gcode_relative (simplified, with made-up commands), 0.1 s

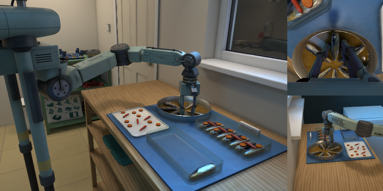R 696 -337 38, 0 0 -100, -78 63 0, 36. Base. Camera -75 -880 451, 63 70 -34, 74 -67 0

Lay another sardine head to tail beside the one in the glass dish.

G91 G1 X0.1 Y-0.1 Z-0.4 A0.0 B0.0 C0.0 S21.1
